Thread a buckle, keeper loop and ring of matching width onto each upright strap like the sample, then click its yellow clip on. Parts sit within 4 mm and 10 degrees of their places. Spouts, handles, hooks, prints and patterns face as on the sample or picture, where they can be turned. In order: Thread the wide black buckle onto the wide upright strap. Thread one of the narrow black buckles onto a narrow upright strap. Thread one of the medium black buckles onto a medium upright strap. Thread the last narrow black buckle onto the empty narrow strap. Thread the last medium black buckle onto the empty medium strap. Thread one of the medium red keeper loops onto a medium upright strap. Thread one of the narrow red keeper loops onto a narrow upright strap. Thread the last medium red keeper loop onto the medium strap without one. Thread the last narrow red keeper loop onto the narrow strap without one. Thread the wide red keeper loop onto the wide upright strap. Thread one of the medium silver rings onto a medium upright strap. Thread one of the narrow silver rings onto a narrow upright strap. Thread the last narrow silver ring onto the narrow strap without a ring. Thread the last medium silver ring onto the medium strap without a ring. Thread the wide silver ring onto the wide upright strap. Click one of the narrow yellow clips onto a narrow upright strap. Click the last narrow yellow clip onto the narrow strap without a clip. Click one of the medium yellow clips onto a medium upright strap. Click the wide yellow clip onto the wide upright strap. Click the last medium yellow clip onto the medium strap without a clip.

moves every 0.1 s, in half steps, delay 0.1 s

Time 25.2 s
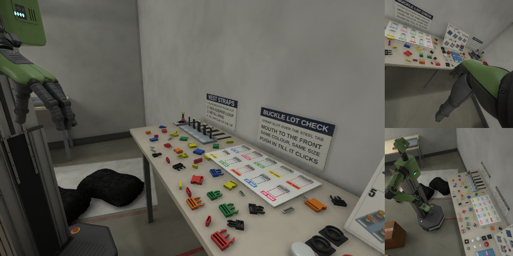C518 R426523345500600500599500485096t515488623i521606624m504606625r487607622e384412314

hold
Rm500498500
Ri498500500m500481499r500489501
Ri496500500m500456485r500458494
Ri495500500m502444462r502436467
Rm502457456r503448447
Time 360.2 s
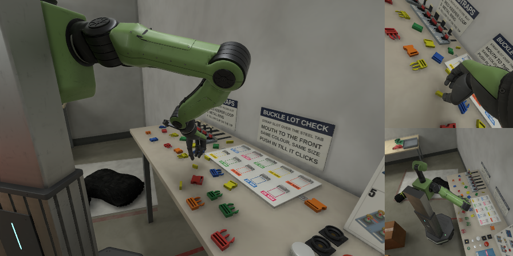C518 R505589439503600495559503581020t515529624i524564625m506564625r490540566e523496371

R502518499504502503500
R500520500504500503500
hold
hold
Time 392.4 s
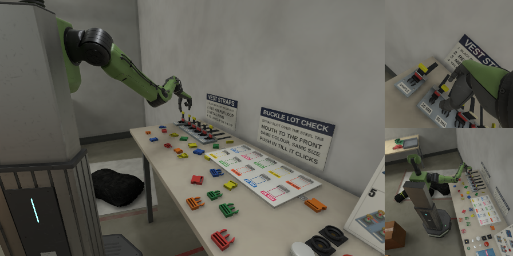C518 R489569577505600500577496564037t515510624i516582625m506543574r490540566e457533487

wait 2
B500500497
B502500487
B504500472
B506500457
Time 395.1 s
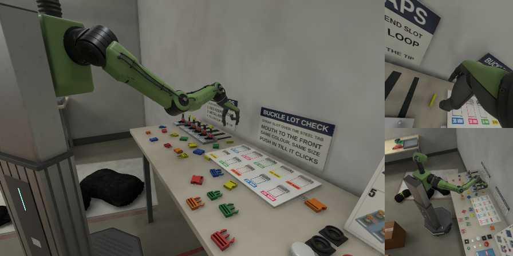C518 R557575511503600499598497518037t515510624i516582625m506543574r490540566e485534449

R500574500505498502500
R500558500
R500538500501498502500
R501516502
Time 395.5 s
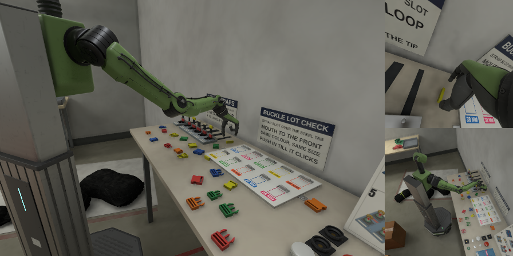C518 R557591511501600503598499518037t515510624i516582625m506543574r490540566e483536450

R500504500
hold
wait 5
R502500499
hold
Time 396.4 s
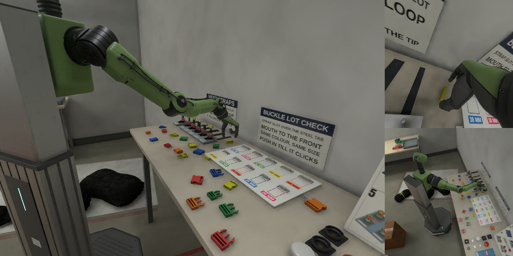C518 R557593511500600503598499518037t515510624i516582625m506543574r490540566e482535451

R500498500
hold
hold
R502510499
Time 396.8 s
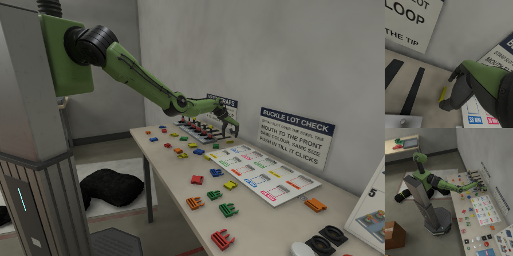C518 R557593511500600503598499518037t515510624i516582625m506543574r490540566e483535451

R503520496500498500500
R502524499
R500522500501498502500
R498518501
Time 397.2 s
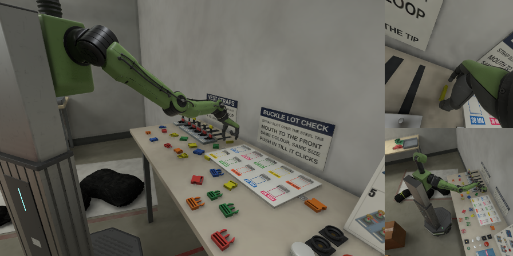C518 R558597510500600503598499519037t515510624i516582625m506543574r490540566e482535452

R498514501
R500508500
hold
hold
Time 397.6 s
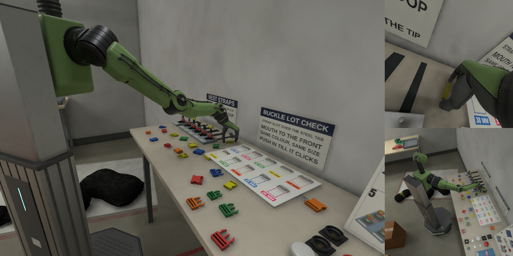C518 R558600510499600503598500520037t515510624i516582625m506543574r490540566e482534453

hold
Rt500505500i500495500
hold
hold
Rt500504500i500495500
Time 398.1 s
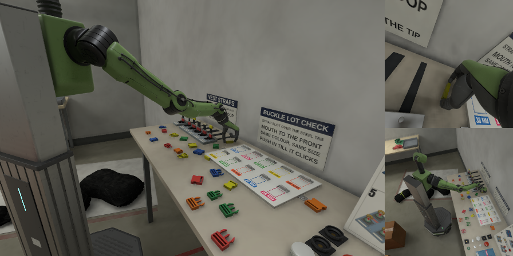C518 R558600510499600503598500520032t515514624i516578625m506543574r490540566e482534453

Rt500504500
Ri500496500
Rt500504500i500496500
hold
Rt501511498i501489498m500500498r500500497
Rt501519496i502482496m500500497
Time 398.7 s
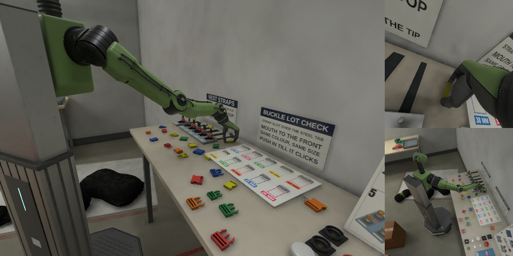C518 R558600510499600503598500520026t515518625i515574626m506543574r490540566e482534453

Rt501521495i502480495m500500497r500500497
Rt501522495i502478494m500500497r500500497
Rm500500497r500500497
Rm500500497r500500497
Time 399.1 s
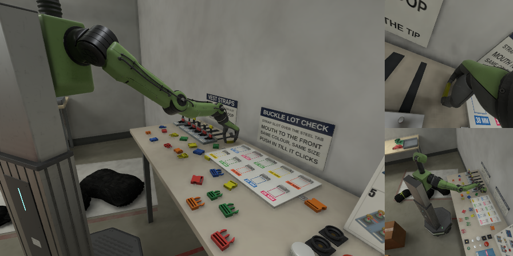C518 R558600510499600503598500520023t515520624i515573625m506544571r490540563e482534453

Rm500500497r500500497
R500490500
R500474500499500498500m500500497r500501497
R501448497496502497500
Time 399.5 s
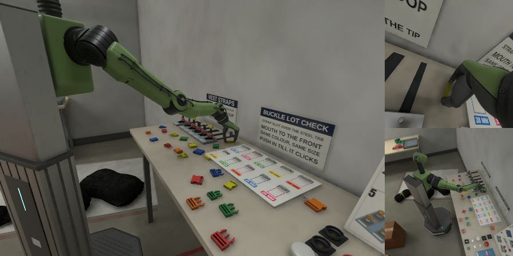C518 R558599511499600503598500519023t515520624i514573625m506544567r490540559e482534453

R501418493496506497500m500500497
R506398481496520500500r500501499
R513396460497538508500
R518412444501554511500m500501498r500501499
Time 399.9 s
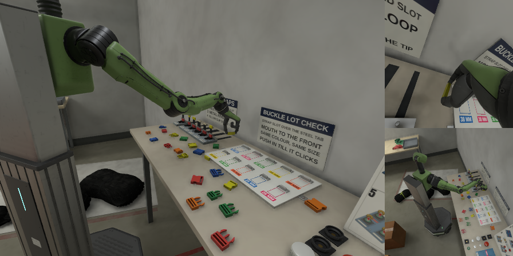C518 R558583508501600501599499512023t515520624i514573625m507544564r490541557e485535448

R518444430503564514500
R517472424503568514500
R515490420503570510500
R513498419502570508500
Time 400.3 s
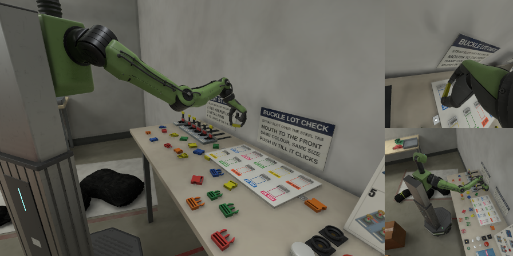C518 R562569494493600504594508467024t515520624i514573625m507545562r490542556e491528447

R508500419501570506500
R504500419497570504500
R501500419496570500500
R497500419494570496500
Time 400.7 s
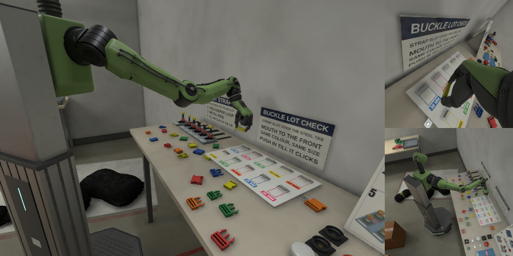C518 R565569477492599509563512424024t515520624i514573625m507545562r490542556e494523445

R492500419491570496500
R490500422489566497500
R489498429488560495500
R489498443488548495500
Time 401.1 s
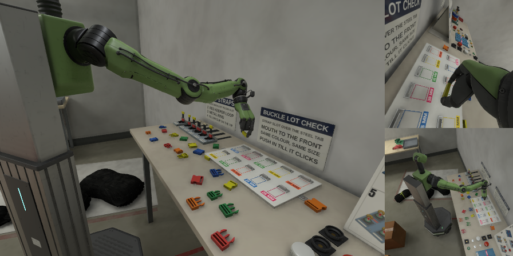C518 R564569460499600506516506401024t515520624i514573625m507545562r490542556e497519442

R491498460491534496500
R493500477495518498500t500522495r500501500
R495500491
R496500497498502501500
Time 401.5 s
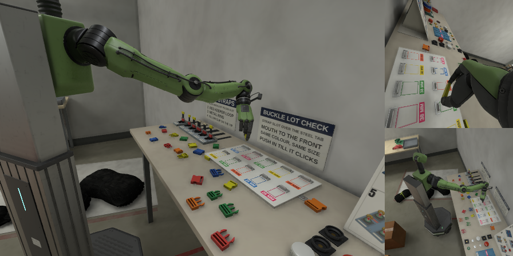C518 R563569450503600500489500401024t515520624i514573625m507545562r490542556e498517441

hold
R500500500
B500500503
B500500512
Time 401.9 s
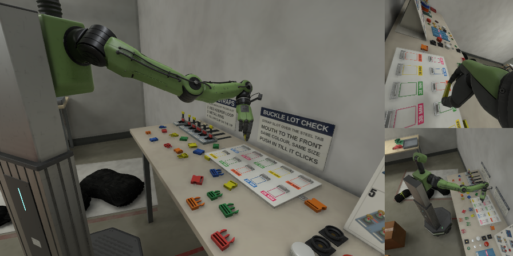C518 R562569450503600499488499401024t513520624i514573625m507545562r490543556e498517441

B500500526
R498498505 B500500540
B500500551
R497500504 B500500560
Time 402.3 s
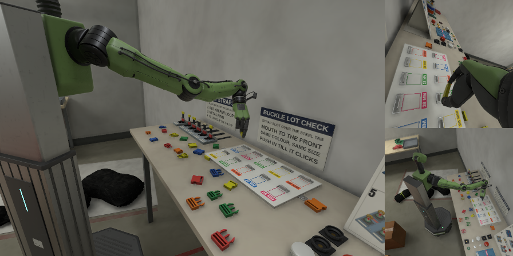C518 R560569463503600500495500400024t513520624i514573625m507545562r490543556e497517450

R499500503 B500500567
R499500503500498500500e500502500 B500500571
B500500573
B500500573
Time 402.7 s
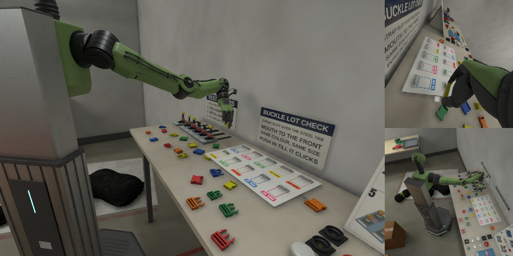C518 R547569499503600500516500401024t513520624i514573625m507545562r490543556e488519473

Rt503522495 B500500570
B500500565
B500500556
B500500546
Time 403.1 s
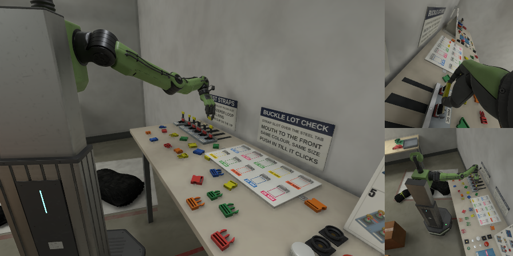C518 R526569533503600501537500407024t514520624i514573625m507545562r490543556e474518495

R501498497 B500500534
B500500522
R504500498
R504500498500502500500
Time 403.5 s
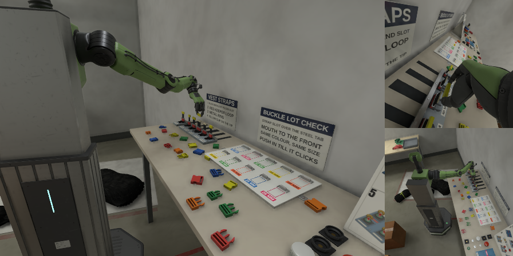C518 R512569549503600501547499412024t514520624i514573625m507545562r490543556e465518505

hold
hold
hold
hold
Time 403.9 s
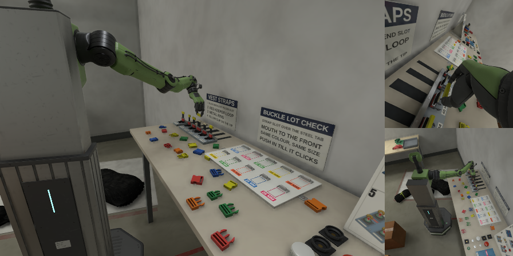C518 R513569549503600501546500411024t514520624i514573625m507545562r490543556e465517505

R502510499
R501522497502500499500
R499526498501502497500
R500522500
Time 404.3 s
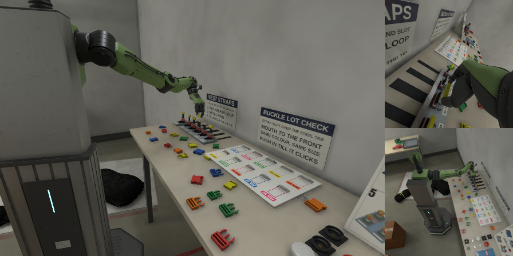C518 R513572548503600501546500411024t514520624i514573625m507545562r490543556e465518505

R500514500502500499500
R500504500
hold
hold
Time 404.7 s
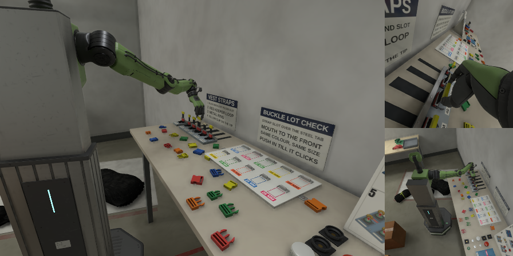C518 R513575548504600502546500411024t514520624i514573625m507545562r490543556e464519506

hold
R498504501
R497510504
R496512502
R500512500502498499500
